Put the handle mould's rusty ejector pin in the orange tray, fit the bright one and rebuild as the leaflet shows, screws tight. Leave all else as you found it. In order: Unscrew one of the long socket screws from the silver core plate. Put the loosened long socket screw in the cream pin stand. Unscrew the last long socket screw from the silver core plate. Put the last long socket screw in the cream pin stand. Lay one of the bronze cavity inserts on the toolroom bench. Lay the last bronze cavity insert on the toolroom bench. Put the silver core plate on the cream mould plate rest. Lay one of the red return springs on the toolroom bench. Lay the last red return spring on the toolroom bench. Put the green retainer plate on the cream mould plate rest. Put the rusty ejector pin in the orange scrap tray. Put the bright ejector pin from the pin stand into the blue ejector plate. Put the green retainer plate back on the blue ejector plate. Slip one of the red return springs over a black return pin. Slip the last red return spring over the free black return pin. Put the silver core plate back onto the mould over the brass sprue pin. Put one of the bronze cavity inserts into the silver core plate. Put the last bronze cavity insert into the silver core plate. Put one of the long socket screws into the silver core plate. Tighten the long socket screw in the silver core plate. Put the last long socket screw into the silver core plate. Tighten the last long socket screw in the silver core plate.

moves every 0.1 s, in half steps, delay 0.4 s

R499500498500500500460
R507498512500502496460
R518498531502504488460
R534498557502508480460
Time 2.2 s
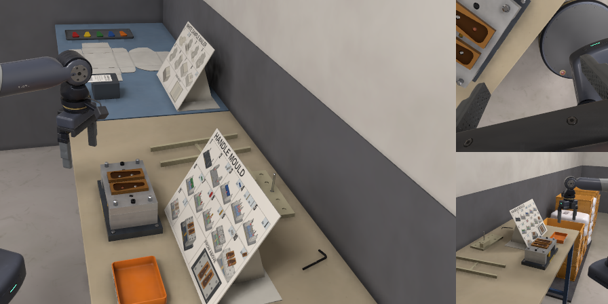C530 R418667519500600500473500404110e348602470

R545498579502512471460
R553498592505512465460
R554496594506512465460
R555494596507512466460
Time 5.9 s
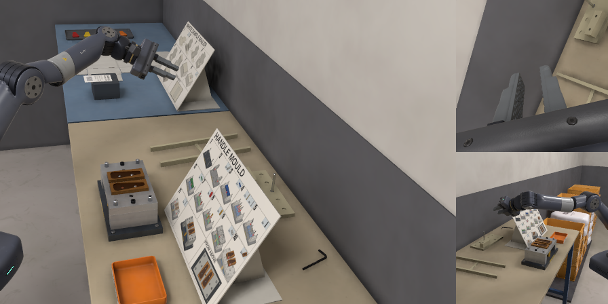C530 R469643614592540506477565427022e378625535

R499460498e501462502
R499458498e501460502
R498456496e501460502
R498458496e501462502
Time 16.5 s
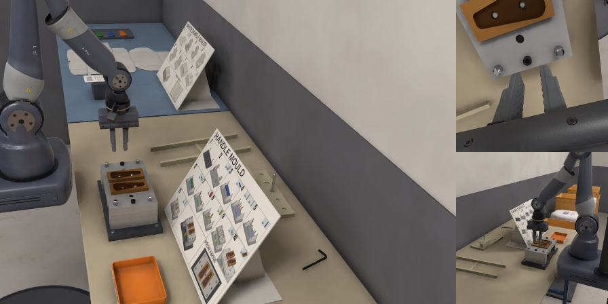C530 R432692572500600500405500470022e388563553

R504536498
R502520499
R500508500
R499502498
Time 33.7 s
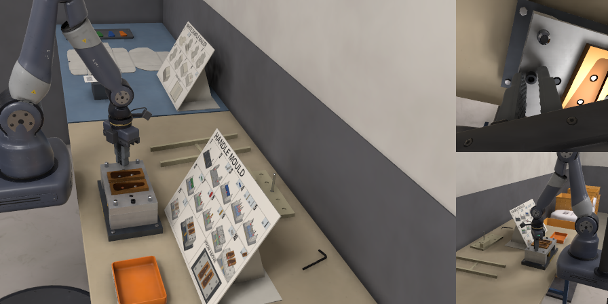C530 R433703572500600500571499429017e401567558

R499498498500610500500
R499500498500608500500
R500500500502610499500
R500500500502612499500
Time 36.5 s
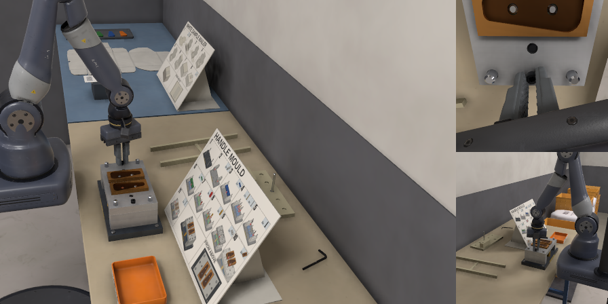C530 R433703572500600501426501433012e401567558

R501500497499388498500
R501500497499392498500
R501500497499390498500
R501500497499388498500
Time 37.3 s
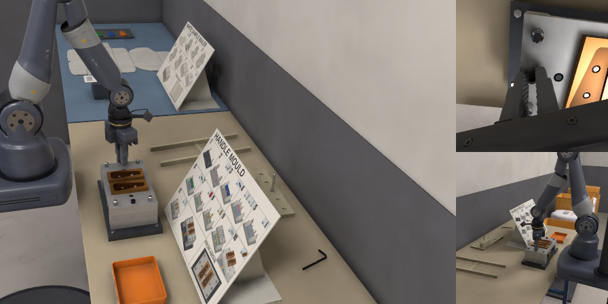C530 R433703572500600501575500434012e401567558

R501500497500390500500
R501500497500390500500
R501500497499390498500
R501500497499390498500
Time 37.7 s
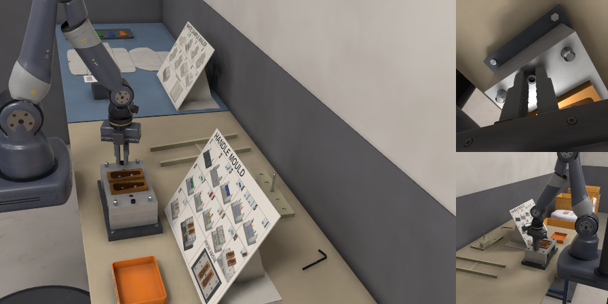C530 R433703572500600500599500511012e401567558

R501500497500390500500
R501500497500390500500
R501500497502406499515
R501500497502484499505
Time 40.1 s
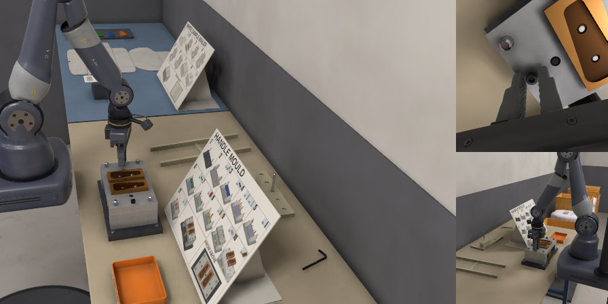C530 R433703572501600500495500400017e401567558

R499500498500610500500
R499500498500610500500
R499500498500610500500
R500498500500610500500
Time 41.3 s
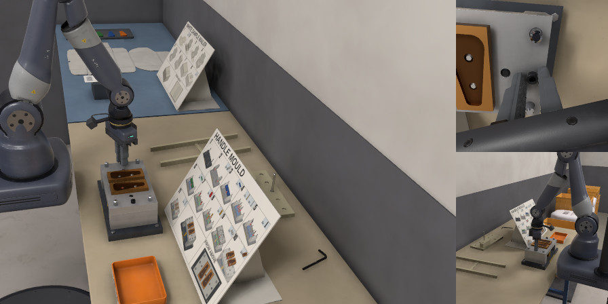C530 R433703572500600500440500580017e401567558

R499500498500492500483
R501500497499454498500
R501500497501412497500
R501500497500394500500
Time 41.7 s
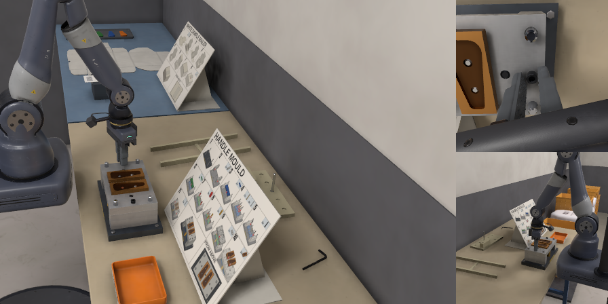C530 R433703572500600500443500582017e401567558

R501500497500390500500
R501500497500390500500
R501500497500388500500
R501500497499388498500
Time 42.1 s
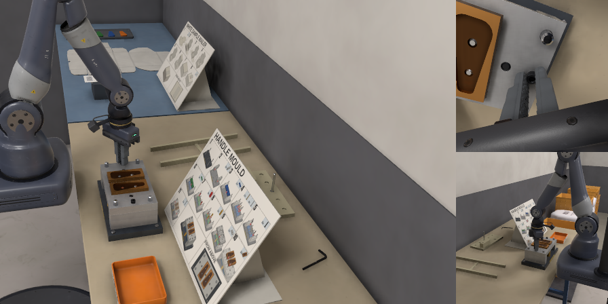C530 R433703572501600501413500550011e401567558

R501500497499390498500
R501500497500390500500
R501500497500390500500
R501500497499390498500
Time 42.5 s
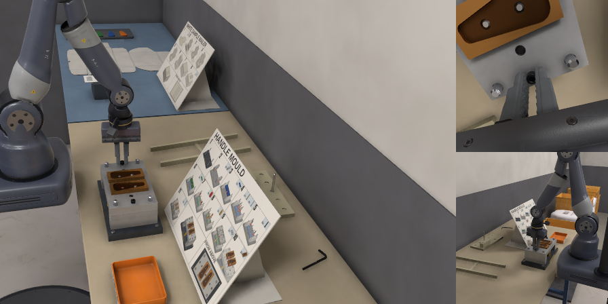C530 R433703572500600501405500469011e401567558

R501500497499388498500
R501500497499388498500
R501500497500390500500
R501500497500390500500
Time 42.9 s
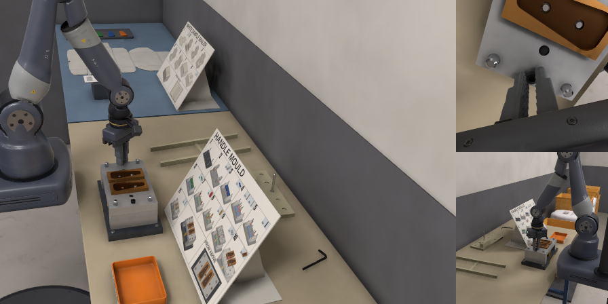C530 R433703572500600501460501409011e401567558

R501500497499390498500
R501500497499388498500
R501500497499388498500
R501500497499390498500
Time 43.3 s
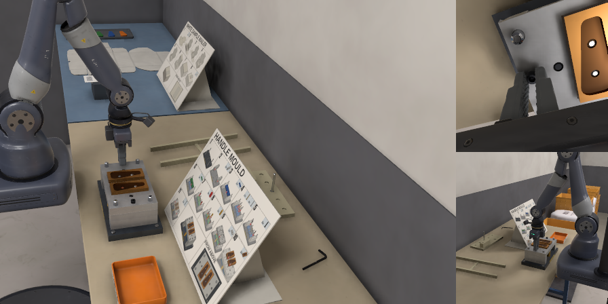C530 R433703572500600501541501409011e401567558

R501500497499390498500
R501500497499390498500
R501500497499388498500
R499500498500390500500
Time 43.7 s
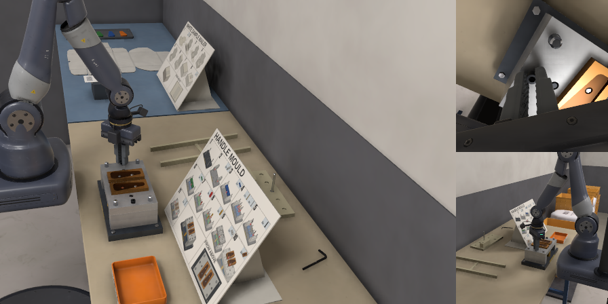C530 R433703572500600501598500479011e401567558

R499500498500390500500
R499498498499390498500
R502498499499392498500
R500500500500390500500
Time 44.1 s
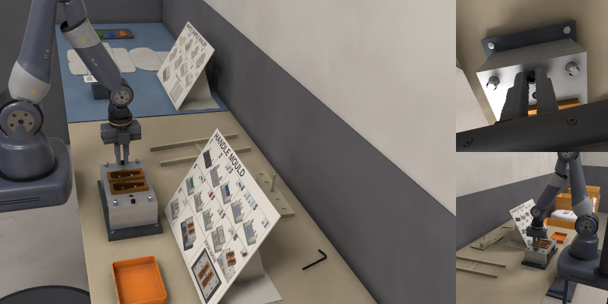C530 R433703572500600501586499551011e401567558

R499500498500396500500
R499494498500438500500
R499492498500478500500
R502494499
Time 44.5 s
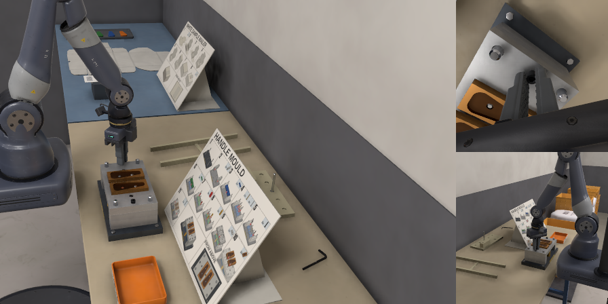C530 R433703572500600500520500598011e401567558

hold
R499498498
hold
R499496498
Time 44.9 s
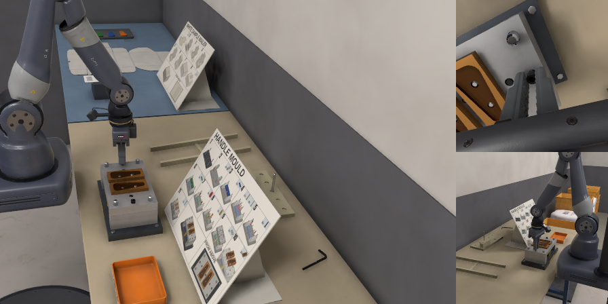C530 R433702572500600500481500598011e400566558

R499478498
R499454498
R498432501
R498420501
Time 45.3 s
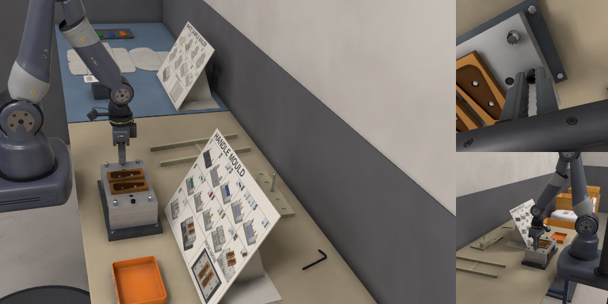C530 R433702572500600500482500598011e399566557

R499420498
R504428498500502500500
R527446506500512500500
R553468512500522500500
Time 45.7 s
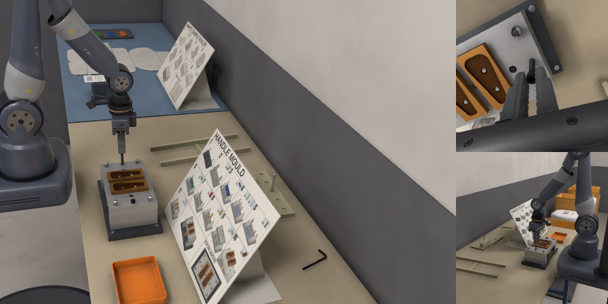C530 R433690572500600500482500598011e389563553

R575486518501530502500
R585494520500534500500
R589500520500534500500
R590504522500536500500
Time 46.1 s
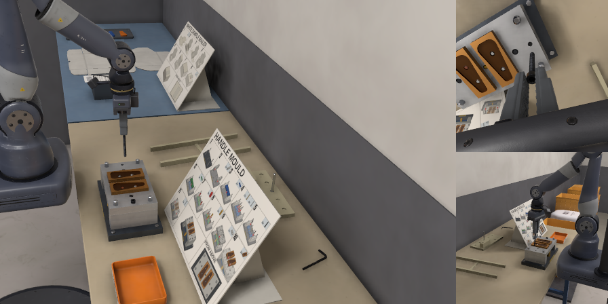C530 R437676573501600500488500599011e377561548

R590510522500536500500
R588514521499536498500
R588516521501536497500
R588516521501536497500
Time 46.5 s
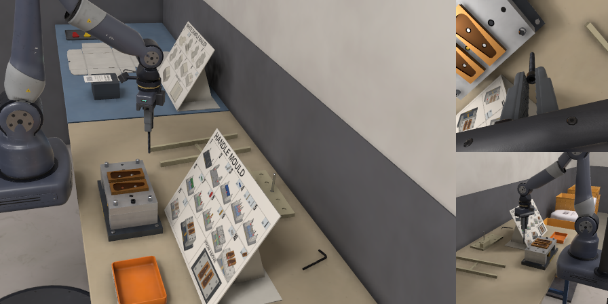C530 R456675577500600500513500599011e391563553

R589516520500536500500
R589518520500536500500
R588518521501536497500
R586516522501536497500
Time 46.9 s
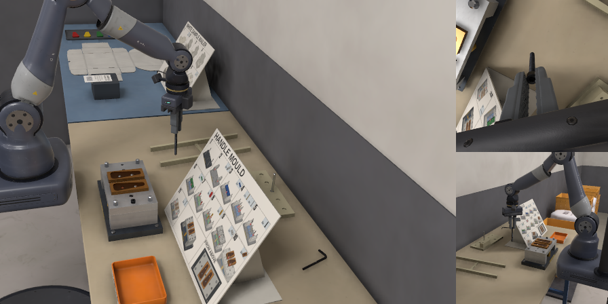C530 R476679582500600500540500592011e408570559

R588516521500536500500
R589516520500536500500
R587516519501536497500
R587516519501536497500
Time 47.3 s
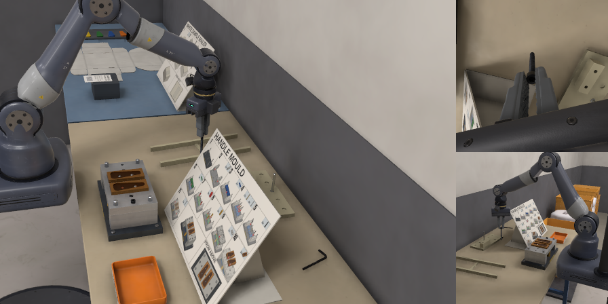C530 R495683587500600500564500577011e424579563

R588518521500536500500
R582520519500532500500
R560522513501524497500
R536520508501516497500
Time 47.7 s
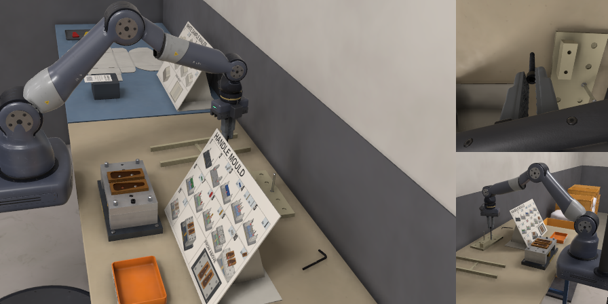C530 R515687592500600500583500556011e438594567

R517510504
hold
hold
hold
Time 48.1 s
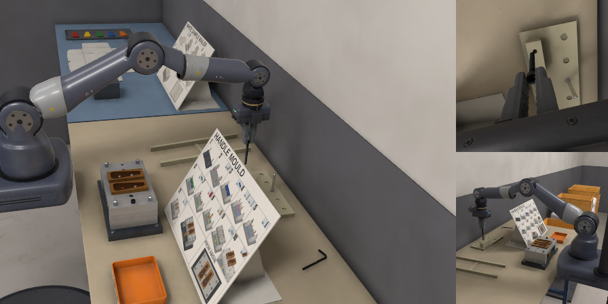C530 R531693596500600500593500536011e451616571

hold
hold
R497496499
hold
hold
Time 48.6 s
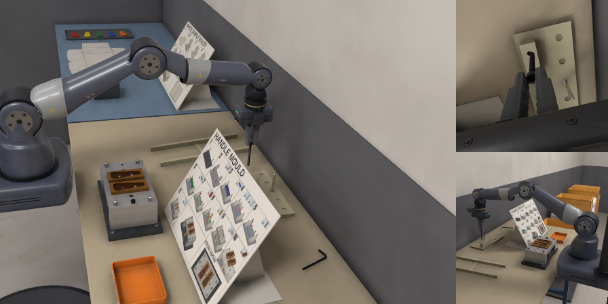C530 R532693596500600500593500536011e452617571

hold
R495502493500502500500
R492508491500504500500
R492514492
R497516497
R497516499
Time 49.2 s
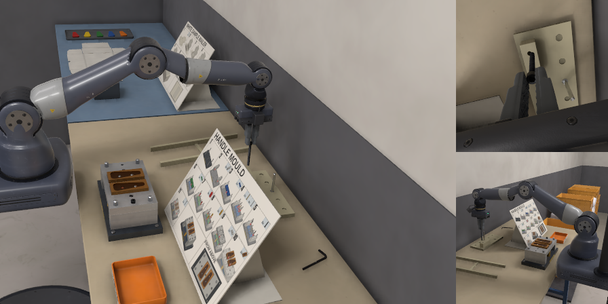C530 R532693596500600500593500536011e452617571

R499512498
R499506498
hold
R497498499
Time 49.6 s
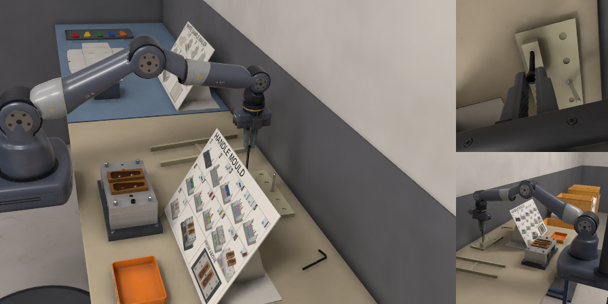C530 R531696595500600500594500534011e452616570

hold
R497500499
R497510499
R497520499
R499524498
R499520498
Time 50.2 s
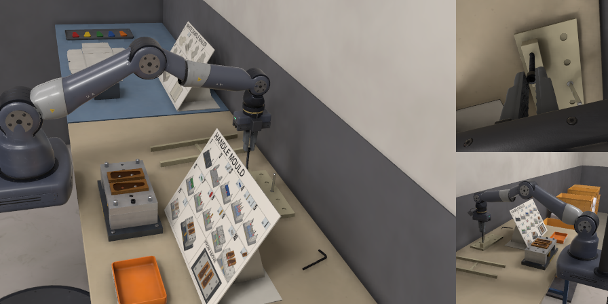C530 R531698595500600500594500534011e452617570

R499514498
R497510499
hold
hold
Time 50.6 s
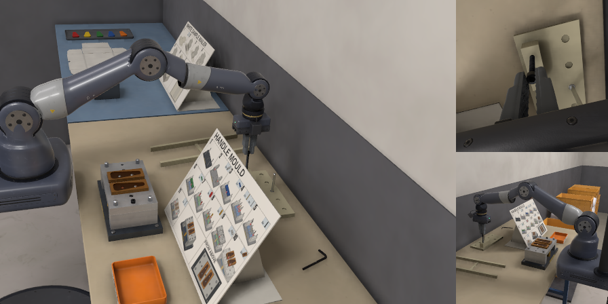C530 R531702595500600500594500534011e453619571

R499500498500500500515
R499500498500500500511
hold
hold
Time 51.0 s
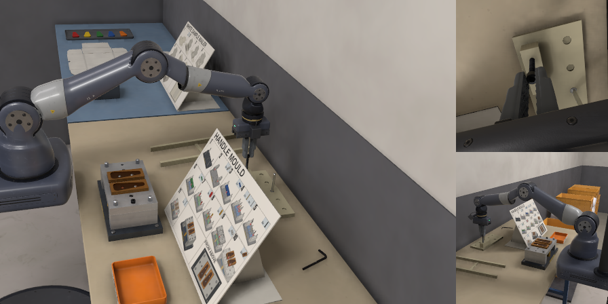C530 R531704595500600500594500534011e453620571

R497494499
R496478500500502500500
R489464500500504500500
R460464502500510500500
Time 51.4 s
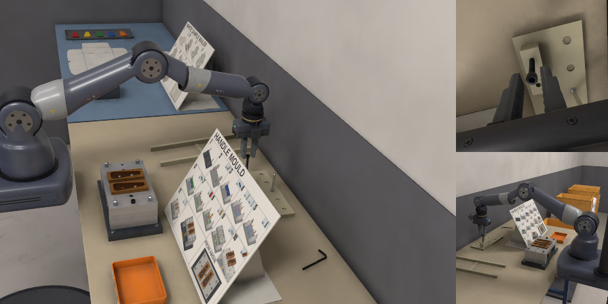C530 R531705595500600500594500534022e453620571

R424474505500520500500
R400482506500526500500
R392492508500528500500
R389496507500530500500
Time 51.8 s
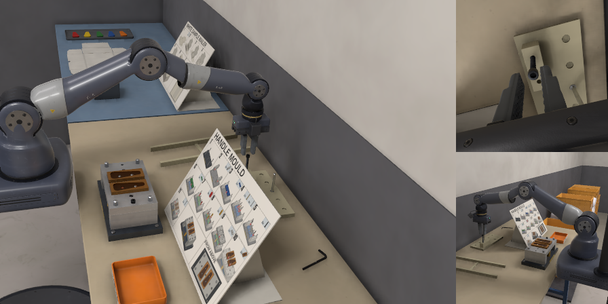C530 R530700595500600500594500533022e452617571

R388496498500532500500
R396496482501534502500
R405498463501536502500
R414498448501536502500
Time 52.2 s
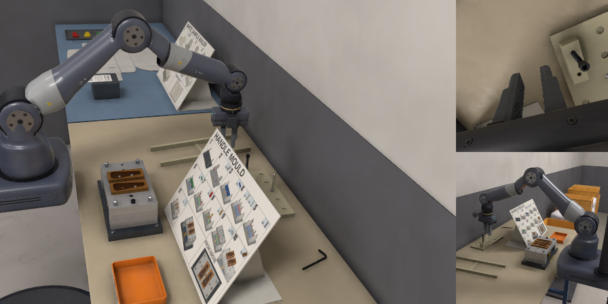C530 R511697597501600500599499516022e440597571

R422496440501536502500
R426496436501538502500
R426496434498538501500
R426498434498538501500
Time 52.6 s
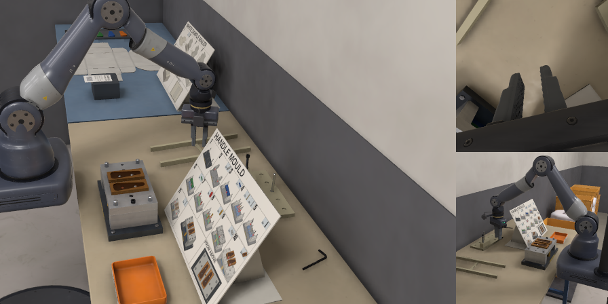C530 R486696592501600500599499486022e424581566

R426498436500538500500
R430498434501536502500
R432498429501536502500
R448500416498536501500
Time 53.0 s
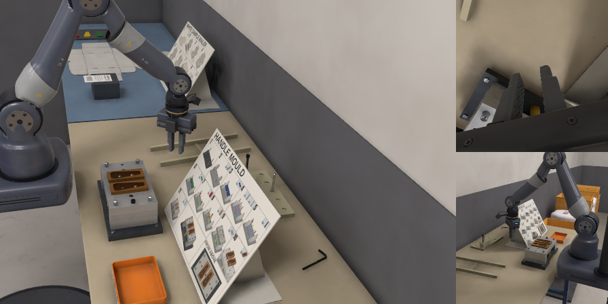C530 R471696580501600500592499462022e416574561

R465500404498534501500
R480500393500534500500
R490500391500532500500
R492500390498530501500
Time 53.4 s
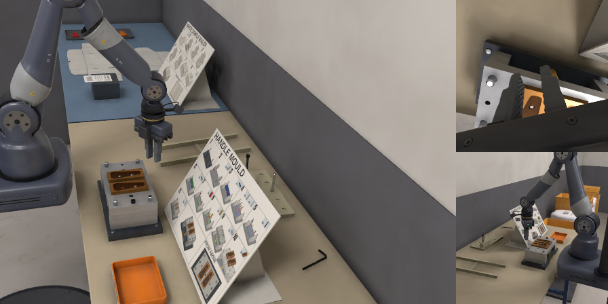C530 R456695565501600501578500437022e406568553

R494502396498526501500
R495504419498520501500
R498506444498522501500
R501504471498552501500
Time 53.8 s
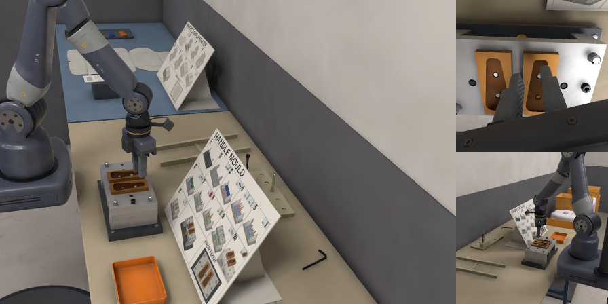C530 R451695543501600501559500419022e402566544

R500502491498586501500
R500500500500600500500
R500500500500604500500
R502498499500606500500
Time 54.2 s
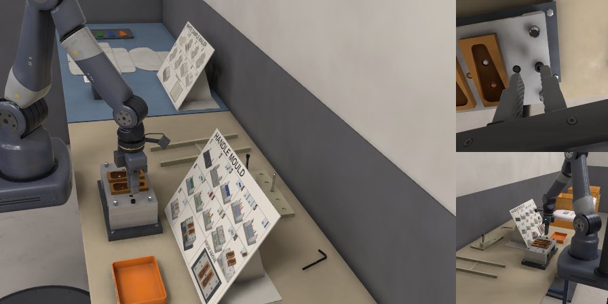C530 R449696525501600501543500410022e403567537

R500498500500604500500
R500500500500604500500
R500500500500604500500
R500500500502604499500
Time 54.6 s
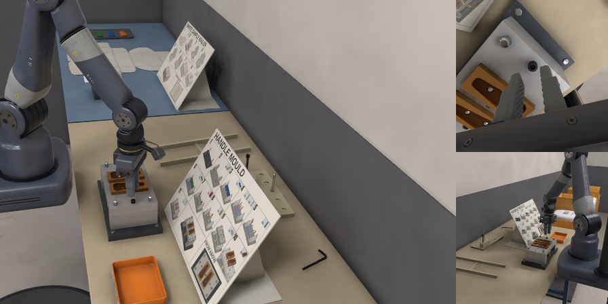C530 R450697524501600500474500404022e403567537

R500500500502606499500
R500500500500604500500
R500498500500596500500
R498498501500562500500
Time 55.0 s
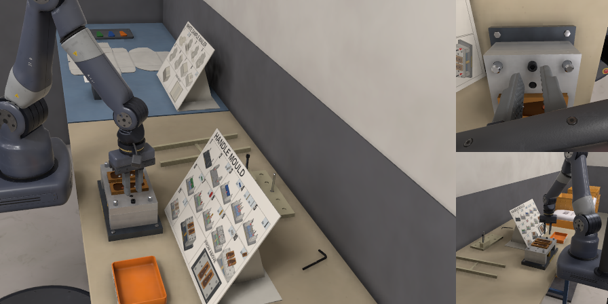C530 R450697524500600500413500451022e404567537

hold
R499500498
hold
R500502500
